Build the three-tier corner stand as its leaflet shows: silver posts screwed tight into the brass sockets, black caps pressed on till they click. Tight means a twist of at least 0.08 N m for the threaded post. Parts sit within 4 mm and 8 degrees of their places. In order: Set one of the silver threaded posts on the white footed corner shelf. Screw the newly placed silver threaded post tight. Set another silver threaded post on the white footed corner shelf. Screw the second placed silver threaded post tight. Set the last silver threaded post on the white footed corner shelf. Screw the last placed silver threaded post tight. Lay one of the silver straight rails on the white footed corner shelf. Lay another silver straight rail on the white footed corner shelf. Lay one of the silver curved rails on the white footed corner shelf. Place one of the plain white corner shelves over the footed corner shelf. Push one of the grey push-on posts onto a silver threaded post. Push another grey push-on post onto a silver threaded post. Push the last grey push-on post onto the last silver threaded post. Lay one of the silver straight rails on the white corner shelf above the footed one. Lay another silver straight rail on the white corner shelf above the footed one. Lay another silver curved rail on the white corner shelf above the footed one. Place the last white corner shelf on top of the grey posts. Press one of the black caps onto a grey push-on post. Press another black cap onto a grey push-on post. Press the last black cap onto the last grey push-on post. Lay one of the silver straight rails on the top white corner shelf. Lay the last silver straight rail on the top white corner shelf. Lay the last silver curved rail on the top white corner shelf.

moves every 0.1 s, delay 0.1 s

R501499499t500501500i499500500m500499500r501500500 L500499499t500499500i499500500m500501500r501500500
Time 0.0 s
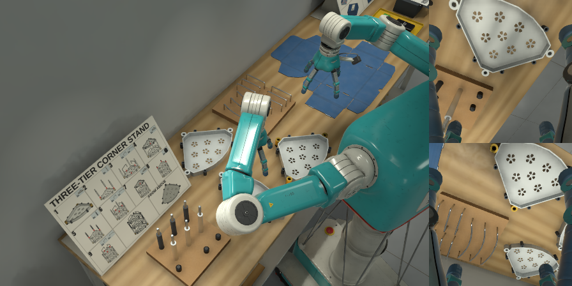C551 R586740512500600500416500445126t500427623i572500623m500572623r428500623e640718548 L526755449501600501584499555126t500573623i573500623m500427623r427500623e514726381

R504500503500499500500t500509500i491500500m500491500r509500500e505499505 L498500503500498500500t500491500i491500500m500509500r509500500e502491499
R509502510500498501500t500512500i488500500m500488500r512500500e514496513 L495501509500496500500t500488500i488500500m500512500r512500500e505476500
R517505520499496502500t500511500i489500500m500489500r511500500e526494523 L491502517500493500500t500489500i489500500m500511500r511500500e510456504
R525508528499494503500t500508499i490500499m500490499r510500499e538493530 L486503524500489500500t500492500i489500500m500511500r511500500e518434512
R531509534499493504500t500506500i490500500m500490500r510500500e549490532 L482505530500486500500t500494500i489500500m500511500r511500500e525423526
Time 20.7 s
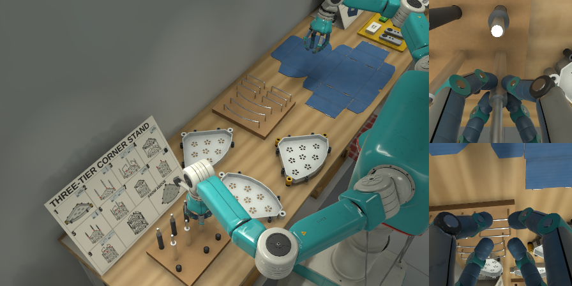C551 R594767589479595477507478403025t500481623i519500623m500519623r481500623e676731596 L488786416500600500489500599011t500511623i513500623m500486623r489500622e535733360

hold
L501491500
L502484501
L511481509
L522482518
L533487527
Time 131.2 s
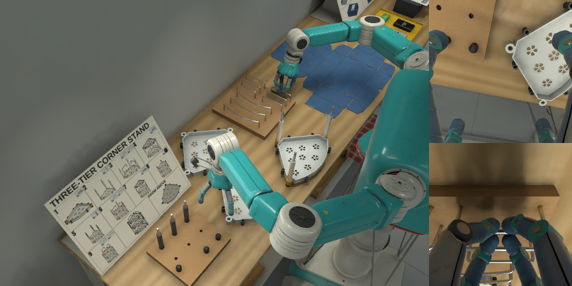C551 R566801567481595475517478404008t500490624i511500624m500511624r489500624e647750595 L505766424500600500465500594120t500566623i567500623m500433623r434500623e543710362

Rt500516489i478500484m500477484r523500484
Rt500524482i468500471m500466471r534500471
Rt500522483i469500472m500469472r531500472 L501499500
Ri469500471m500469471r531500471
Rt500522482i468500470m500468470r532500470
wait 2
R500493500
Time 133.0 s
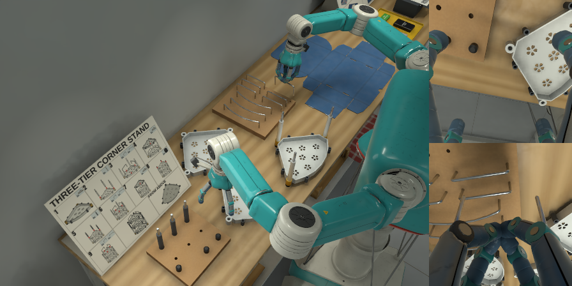C551 R564773550488598485499484401000t500494621i507500622m500507621r493500621e635737592 L505766424500600500465500594120t500566623i567500623m500433623r434500623e543710362

R494469448502515495500
R494469448501515496500e464477474
R494469448501515496500
R495469448502515496500
R494469447503515496500e470467462
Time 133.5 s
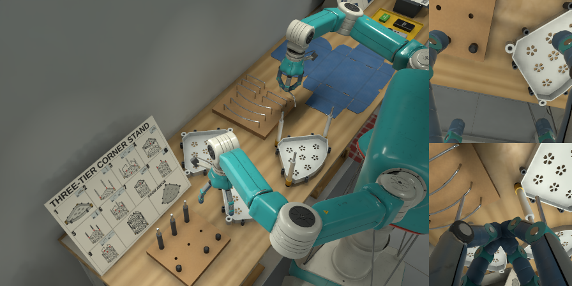C551 R561756522493599491471490405000t500494621i507500622m500507621r493500621e615725579 L505766424500600500465500594120t500566623i567500623m500433623r434500623e543709362

R494470447503515497500e474462458
R495472447502515498500e477469456
R495486447502515500500
R495503449502514503500
R497527464500510507500
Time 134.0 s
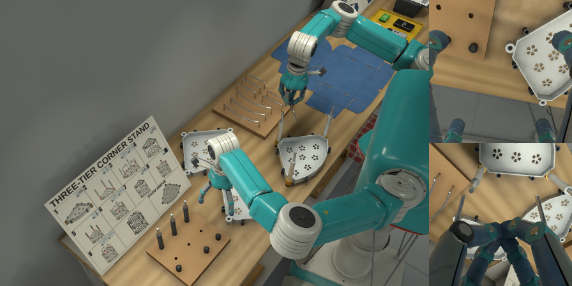C551 R559746493495600498445496417000t500494621i507500622m500507622r493500621e601710555 L505766424500600500465500594120t500566623i567500623m500433623r434500623e543710362

R499547481499505510500
R501557494498501511500
R502558498498500511500
R502554499499499510500
R502547500499499509500
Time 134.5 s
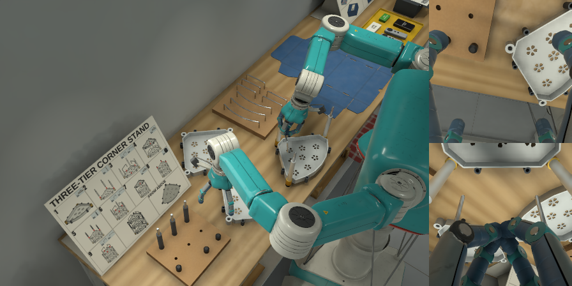C551 R558773485477597497441484421000t500494621i507500621m500507622r494500621e598722553 L505766424500600500465500594120t500566623i567500623m500433623r434500623e543710362

R502535500499499506500
R502522500499500504500
R501511499500500502500
hold
hold
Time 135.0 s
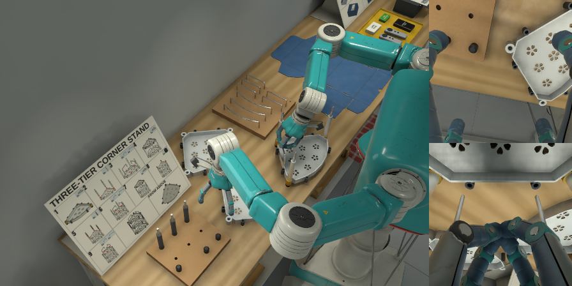C551 R558787485469595496443478421000t500494621i507500621m500507622r494500621e598732556 L505766424500600500465500594120t500566623i567500623m500433623r434500623e543710362

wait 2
R501502499
R502507497
R502509497
R501508499
R501505500
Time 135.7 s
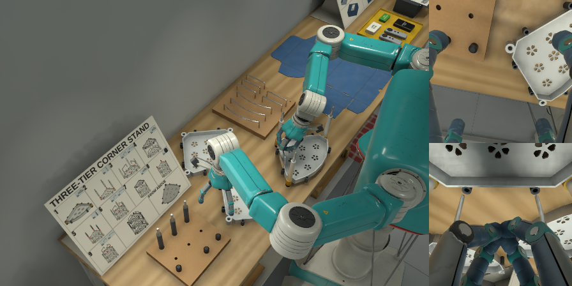C551 R558790484469595496443478421000t500494621i507500621m500507622r494500621e598734555 L505766424500600500465500594120t500566623i567500623m500433623r434500623e543710362

R501501499
hold
hold
R500499500
R500501500
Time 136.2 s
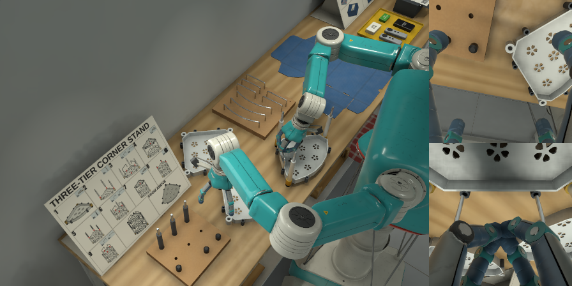C551 R558792484469595496443478421000t500494621i507500621m500507622r494500621e598735555 L505766424500600500465500594120t500566623i567500623m500433623r434500623e543710362

R501503499
R501505499
R501506500
R501507500
R501506500
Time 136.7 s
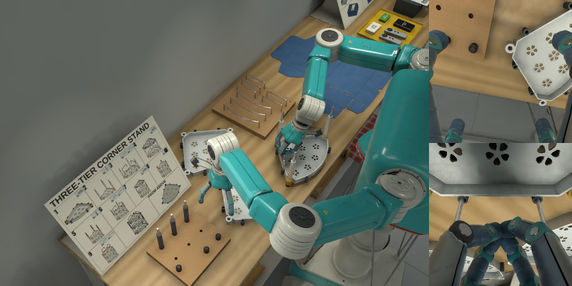C551 R558795484469595496443478421000t500494621i507500621m500507622r494500621e598737555 L505766424500600500465500594120t500566623i567500623m500433623r434500623e543710362

R501505500
hold
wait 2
Rt500519485i471500474m500471474r529500474
Rt500507494i485500488m500485488r515500488
Rt500492501i505500499m500505499r495500499
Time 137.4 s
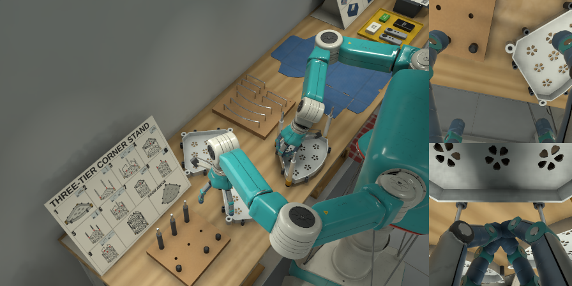C551 R558797484469595496443478421000t500494621i507500621m500507621r494500621e598738555 L505766424500600500465500594120t500566623i567500623m500433623r434500623e543710362

R501497499t500487503i512500502m500512502r487500502
R501491499t500485503i514500502m500514502r486500502
R501484500i512500503m500512503r488500503
R500478500500500498500t500496500i505500501m500505501r495500501
R500473500500500496500t500501500i501500500r499500500
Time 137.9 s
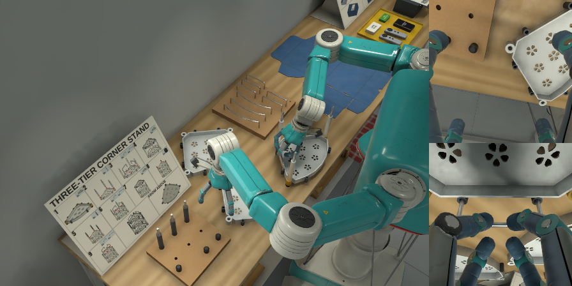C551 R558794484469595496443478421025t500480623i519500623m500519623r481500623e598736555 L505766424500600500465500594120t500566623i567500623m500433623r434500623e543710362

R500462500501501493500i499500500m500499500r501500500
R500451500502501490500
R499443502502500488500
R498442508501499487500
R496452525500495489500
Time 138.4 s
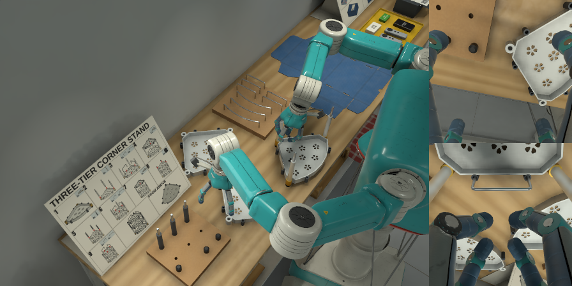C551 R558772485484599498440489421025t500481623i520500623m500519623r481500623e597724552 L505766424500600500465500594120t500566623i567500623m500433623r434500623e543710362

R494468542499491492500
R493489553498488496500
R492507556497487501500
R492517557497487503500
R493519557497487504500
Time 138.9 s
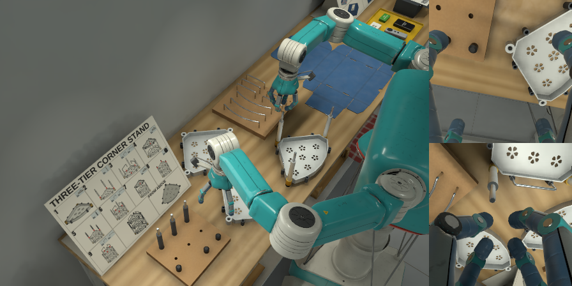C551 R554759507496600494454493412025t500481623i520500623m500519623r481500623e603721564 L505766424500600500465500594120t500566623i567500623m500433623r434500623e543710362

R493520557498487505500
R493520556498486505500e525515527
R493520556498486505500e524512523
R493519556498487505500
R493519557498487505500
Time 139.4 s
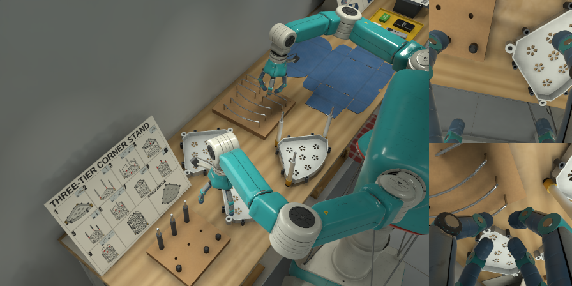C551 R549771538490599486478485404025t500481623i520500623m500519623r481500623e617730580 L505766424500600500465500594120t500566623i567500623m500433623r434500623e543710362

R493520557498487505500
R493519556498487506500
R494519555498487506500
R494518552499488506500
R494516545499489505500
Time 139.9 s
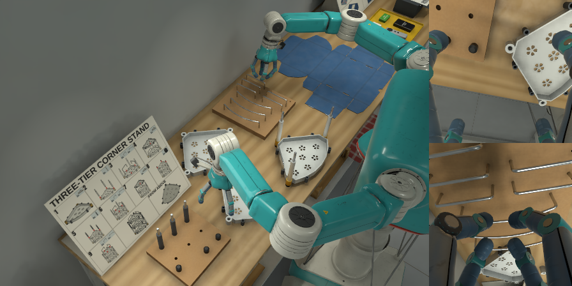C551 R543782569485596478504479402025t500481623i520500623m500519623r481500623e624738586 L505766424500600500465500594120t500566623i567500623m500433623r434500623e543709362

R496511534500491504500
R498506522500494503500
R499502511
hold
hold
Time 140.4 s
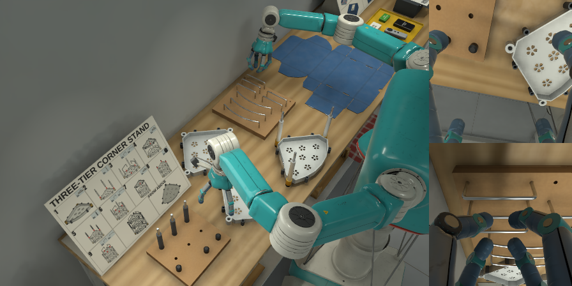C551 R541788585482595474518477404025t500481623i520500623m500519623r481500623e621741584 L505766424500600500465500594120t500566623i567500623m500433623r434500623e543709362

hold
R501505500
R501512500500501500500
R501519499
R501522499
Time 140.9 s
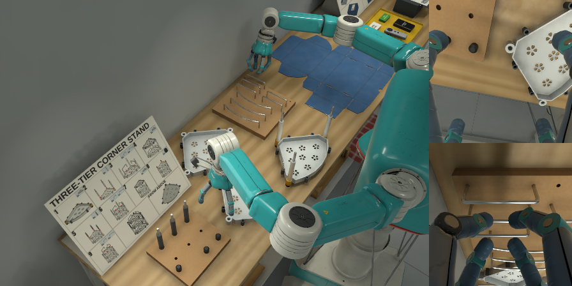C551 R540791585482595475518478404025t500481623i520500623m500519623r481500623e621742583 L505766424500600500465500594120t500566623i567500623m500433623r434500623e543709362

R500520500
R501515500
R501507499
hold
hold
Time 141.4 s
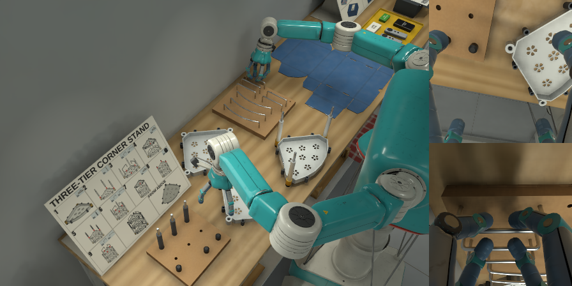C551 R540801585482595475517478404025t500481623i520500623m500519623r481500623e621747582 L505766424500600500465500594120t500566623i567500623m500433623r434500623e543709362

Rt500504500i496500500m500496500r504500500
Rt500505500i495500500m500495500r505500500
Rt500505500i495500500m500495500r505500500
Rt500505500i495500500m500495500r505500500
Rt500505500i495500500m500495500r505500500
Rt500505500i494500500m500495500r505500500
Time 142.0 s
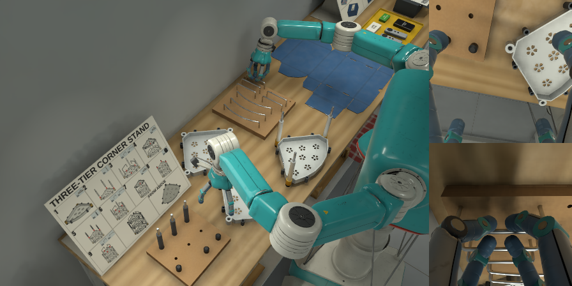C551 R540801585482595475517478404015t500487623i515500623m500514623r485500623e621747582 L505766424500600500465500594120t500566623i567500623m500433623r434500623e543709362

Rt500505500i494500500m500494500r506500500
Rt500500499i494500500m500498500r501500500
Rt500505497i492500496m500492496r508500496
Rt500516490i478500484m500477484r523500484
Rt500524483i467500471m500466471r534500471
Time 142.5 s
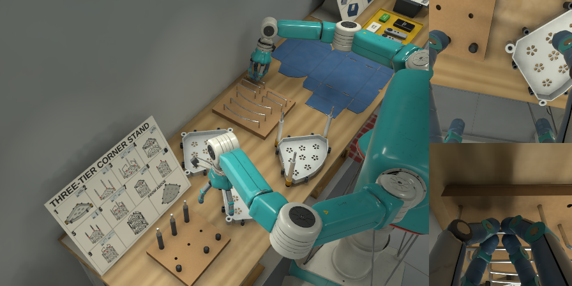C551 R541800585482595475517478404007t500490623i510500624m500511624r489500624e621747582 L505766424500600500465500594120t500566623i567500623m500433623r434500623e543709362

Rt500523483i468500470m500467471r532500471
Rt500522483m500468471
Rt500522482i468500470m500468470r532500470
Ri467500469m500468469
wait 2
R500494500
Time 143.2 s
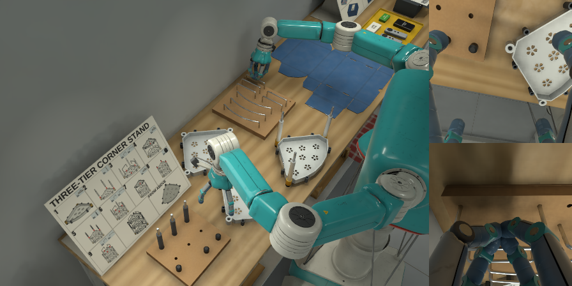C551 R540800585482595475517478404000t500494621i507500622m500507622r493500622e621747582 L505766424500600500465500594120t500566623i567500623m500433623r434500623e543709362

R500488500
R500483499501501500500e502489503
R501480499502500500500
R502473497503499498500
R503466493505499496500
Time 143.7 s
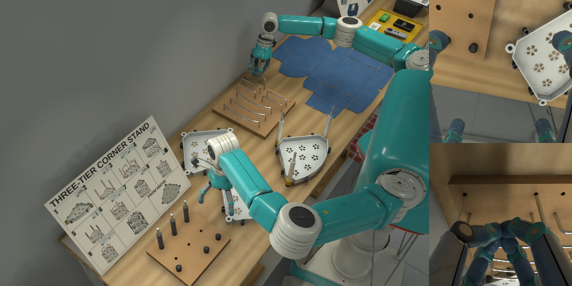C551 R540795585482595476517479404000t500495621i507500622m500507622r493500622e621743583 L505766424500600500465500594120t500566623i567500623m500433623r434500623e543710362

R509462481506495495500
R515463468505491495500
R521474458503488497500
R525488451500485498500e514495509
R527497449497484499500
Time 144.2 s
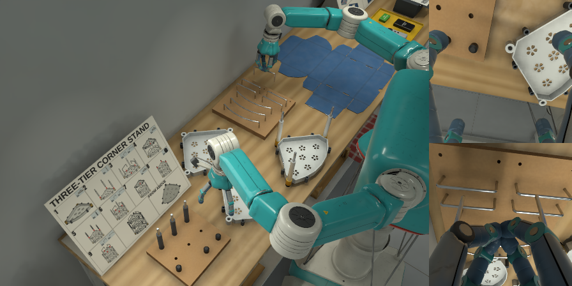C551 R548777570492598483530486406000t500495621i507500622m500507622r493500622e624734586 L505766424500600500465500594120t500566623i567500623m500433623r434500623e543710362

R527500448496483500500
R527501448496483500500
R527501447496484500500
R526501447496484501500
R526501447495484501500
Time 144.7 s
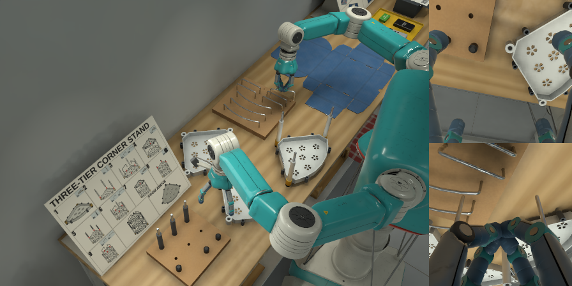C551 R564778542498597476558481420000t500495621i507500622m500507622r493500622e628737589 L505766424500600500465500594120t500566623i567500623m500433623r434500623e543710362

R526500449495484501500
R526502451496485501500e491505494
R522510458496487502500
R517518468497490501500
R510521482498495500500
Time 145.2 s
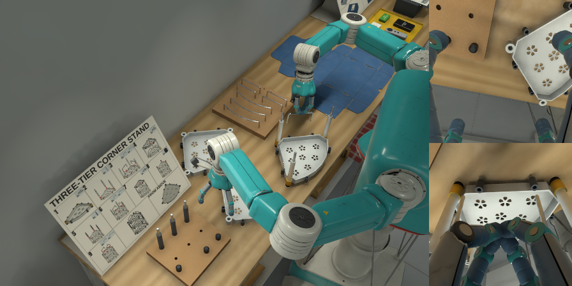C551 R577782516503595469577478441000t500495621i507500622m500507622r493500622e625741586 L505766424500600500465500594120t500566623i567500623m500433623r434500623e543710362

R503517494
R501509499
R501502500
hold
hold
hold
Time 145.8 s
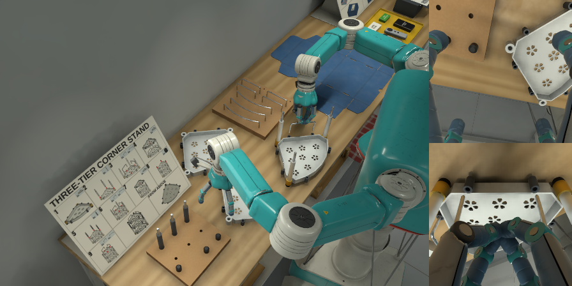C551 R579788513504595468579477443000t500495621i507500622m500507622r493500622e624746585 L505766424500600500465500594120t500566623i567500623m500433623r434500623e543710362

hold
R502502499
R502505498500499500500
R502506497
R501506498
hold
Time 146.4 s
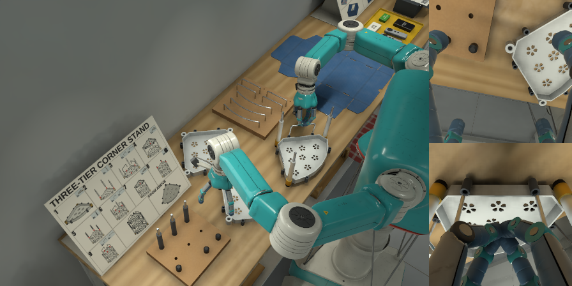C551 R579791513505595468579477443000t500495621i507500622m500507622r493500622e624747585 L505766424500600500465500594120t500566623i567500623m500433623r434500623e543710362

R501500500
hold
hold
R501500500
R501501500
R501503499
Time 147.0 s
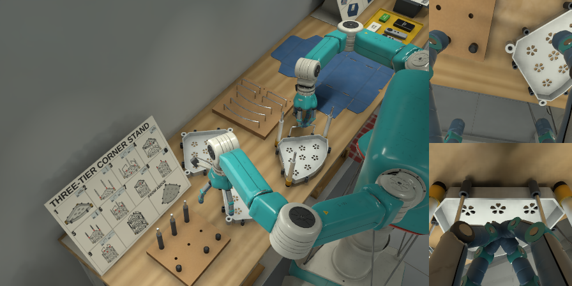C551 R580792513505595468579477444000t500495621i507500622m500507622r493500622e624748585 L505766424500600500465500594120t500566623i567500623m500433623r434500623e543710362

R500505499
R501507500
R501508500
R501506500
R500504499
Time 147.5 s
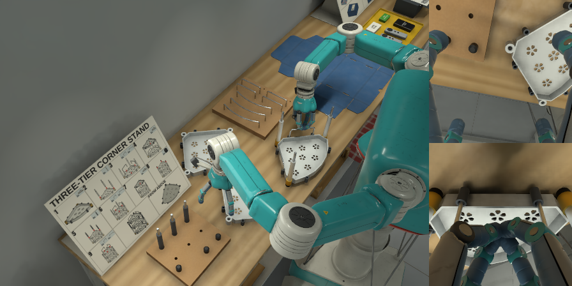C551 R580796513505595468579477444000t500495621i507500622m500507622r493500622e625750584 L505766424500600500465500594120t500566623i567500623m500433623r434500623e543710362

R500502499
R501500500
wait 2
Ri468500470m500468470
R501499500t500515488i476500480m500476480r524500480
Rt500499498i495500495m500495495r505500495
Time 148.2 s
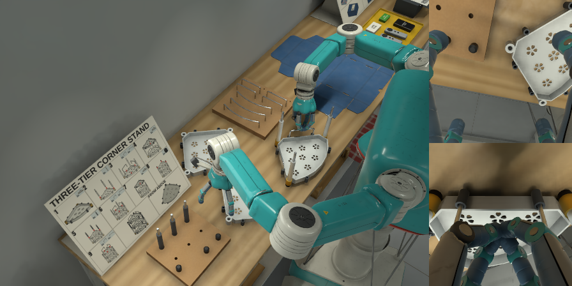C551 R579797513505595468579477444000t500495621i507500622m500507622r493500622e625751584 L505766424500600500465500594120t500566623i567500623m500433623r434500623e543710362

R501498500t500488502i511500501m500511501r490500501
R501493500t500486503i513500502m500513502r487500502
R501486500t500485503i514500502m500514502r486500502
R500481500500501501500t500493502i508500502m500508502r492500502
R497479502501502500500t500499500i502500500m500502500
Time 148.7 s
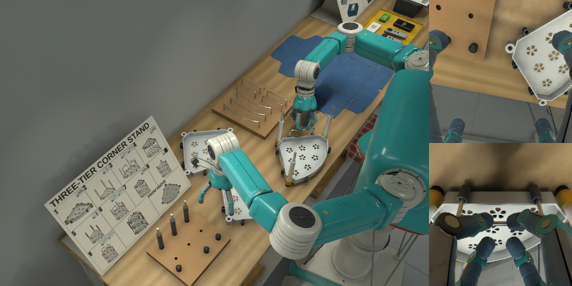C551 R579793513504595468579477443025t500480623i519500623m500519623r482500623e625750585 L505766424500600500465500594120t500566623i567500623m500433623r434500623e543710362

R488483510503506498500r500500501
R476488519505511497500i499500500m500499500r501500500
R467495528507516497500
R462498533509519497500
R460499535510520497500
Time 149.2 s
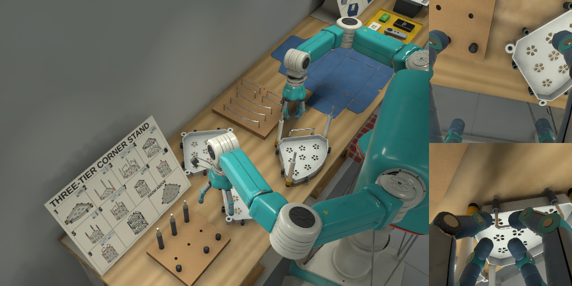C551 R567788523503597476565480427026t500480623i520500623m500519623r480500623e621744583 L505766424500600500465500594120t500566623i567500623m500433623r434500623e543710362

R459500536510520497500e481487486
R459500536510520498500
R459499535509520499500
R463499531508519500500
R468499527508517501500
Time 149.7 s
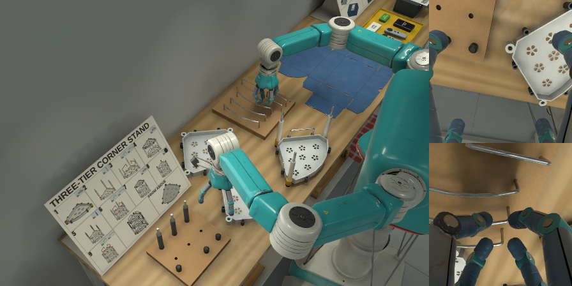C551 R544788542501600492532492406025t500480623i519500623m500519623r480500623e612738575 L505766424500600500465500594120t500566623i567500623m500433623r434500623e543710362

R477499521506512501500
R485499513504508501500
R493499506
R498498502501501500500
hold
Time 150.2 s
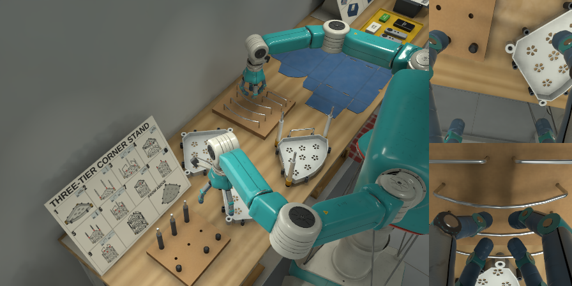C551 R534788550500600500516500401025t500480623i519500623m500519623r480500623e605736568 L505766424500600500465500594120t500566623i567500623m500433623r434500623e543710362

hold
R501505499
R502512499
R502519499500501500500
R502522500
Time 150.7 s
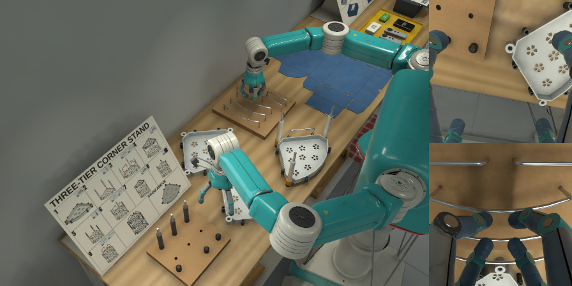C551 R534792550500600500516500401025t500480623i519500623m500519623r480500623e605738567 L505766424500600500465500594120t500566623i567500623m500433623r434500623e543710362

R501521500
R501515500
R501507499
R501501499
hold
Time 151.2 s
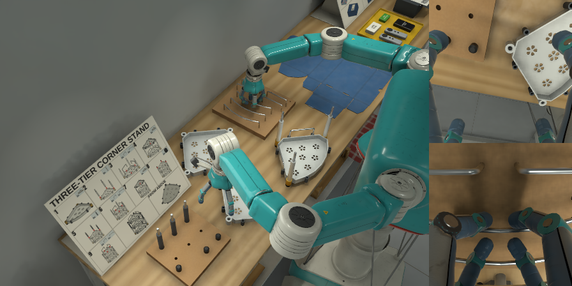C551 R535801550500600500515500401025t500480623i519500623m500519623r480500623e605743567 L505766424500600500465500594120t500566623i567500623m500433623r434500623e543710362

hold
R501498500t500505500i495500500m500495500r506500500
hold
Rt500505500i495500500m500495500
Rt500505500i494500500m500495500r506500500
Rt500505500i494500500m500495500r506500500
Ri494500500m500495500r506500500
